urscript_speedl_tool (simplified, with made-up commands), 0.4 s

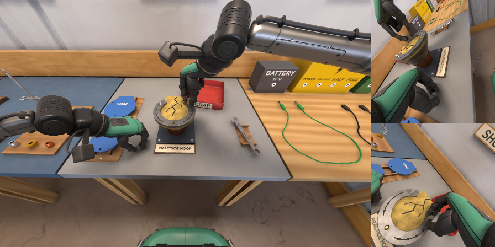R 12 239 326, -2 100 -1, -41 0 91, 17, tips 15 30 125, 24 62 125, 7 62 125, -10 40 66, -21 39 60. L -157 357 227, 1 100 1, -79 1 -61, 9, tips 14 -31 124, 24 -55 126, 7 -55 125, -10 -43 56, -22 -42 51. Base. Head 0 34. Camera 372, 0 73 68, 100 0 0

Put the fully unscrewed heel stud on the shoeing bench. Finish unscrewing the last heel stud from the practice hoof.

right: speedl(in_tool([0.000, 0.000, 0.000, 0.00, 0.00, 0.00]), a=5)
right: rq_move(225)
right: set_thumb([0.000, -0.002, -0.002])
right: set_index([0.000, 0.000, 0.000])
right: set_middle([0.000, -0.015, 0.000])
right: set_ring([0.000, 0.000, 0.000])
right: set_little([0.000, 0.000, 0.000])
left: speedl(in_tool([0.001, 0.001, -0.017, 0.00, 0.00, 0.00]), a=5)
left: rq_move(153)
left: set_thumb([0.002, 0.029, 0.000])
left: set_index([-0.003, -0.043, -0.003])
left: set_middle([0.000, -0.038, 0.000])
left: set_ring([0.001, 0.003, 0.014])
left: set_little([0.000, 0.004, 0.010])
set_base([0.000, 0.000, 0.000])
set_head([0.00, 0.00])
